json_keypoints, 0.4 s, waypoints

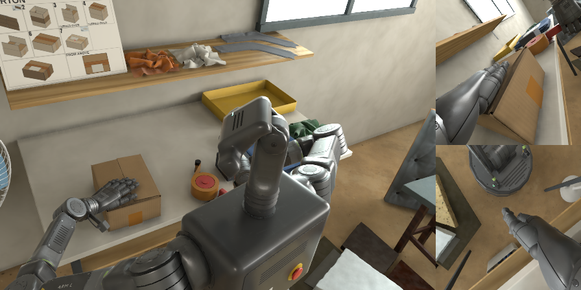R 282 -352 799, 4 -71 -71, -11 70 -71, 0, tips 64 95 80, 23 80 105, 4 84 111, -14 78 106, -32 68 91. L 508 66 851, 15 -41 -90, -30 85 -43, 31, tips 56 -104 75, 27 -145 95, 4 -153 102, -18 -145 97, -40 -122 85. Base. Camera -310 439 1805, 57 -56 -60, -64 -76 10
{"right": {"points": [276.9, -267.1, 883.6, 282.7, -358.8, 805.9, 280.6, -344.8, 791.7], "thumb": [64.1, 95.2, 80.0], "index": [23.3, 80.2, 104.6], "middle": [4.5, 84.0, 111.4], "ring": [-13.6, 78.4, 106.0], "little": [-31.9, 68.1, 91.4]}, "left": {"points": [489.9, 114.8, 959.5, 500.1, 87.2, 840.4, 515.4, 44.3, 862.4], "thumb": [55.8, -103.7, 74.7], "index": [27.0, -145.3, 95.1], "middle": [4.2, -153.2, 102.0], "ring": [-17.8, -145.1, 97.3], "little": [-39.9, -122.3, 84.9]}, "base": [0.0, 0.0, 0.000]}

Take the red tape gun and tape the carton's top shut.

{"right": {"points": [279.2, -271.3, 882.1, 285.1, -362.1, 803.2, 283.0, -347.9, 789.3], "thumb": [64.1, 95.2, 80.1], "index": [23.4, 80.2, 104.5], "middle": [4.4, 84.7, 111.0], "ring": [-13.6, 78.3, 106.0], "little": [-31.4, 67.6, 91.1]}, "left": {"points": [490.1, 114.5, 957.0, 499.9, 87.7, 837.8, 514.8, 45.7, 858.7], "thumb": [54.5, -103.8, 75.0], "index": [26.9, -144.7, 96.0], "middle": [3.9, -150.2, 105.8], "ring": [-17.0, -143.3, 99.1], "little": [-39.8, -122.4, 84.8]}}
